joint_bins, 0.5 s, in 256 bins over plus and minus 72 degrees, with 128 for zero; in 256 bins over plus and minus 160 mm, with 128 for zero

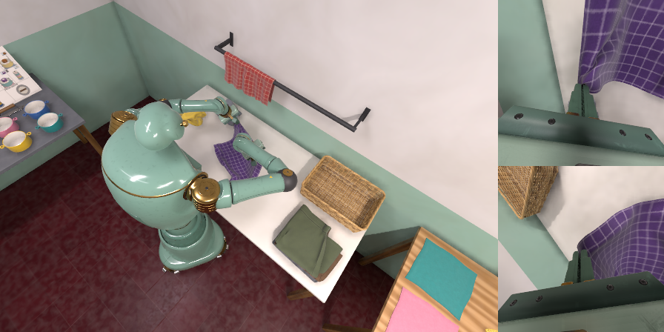R joints 90 39 -103 121 82 -110 58, 480 -192 201, 51 -24 -83, -75 35 -56, 2. L joints 61 23 -63 89 67 -86 -34, 591 74 167, 48 -22 -85, -77 36 -53, 2. Torso joints 368. Base. Camera -155 -552 1288, 43 29 -86, 64 -77 6

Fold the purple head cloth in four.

121 128 126 118 108 136 121 8 125 121 127 112 111 151 116 0 128 128 128 128
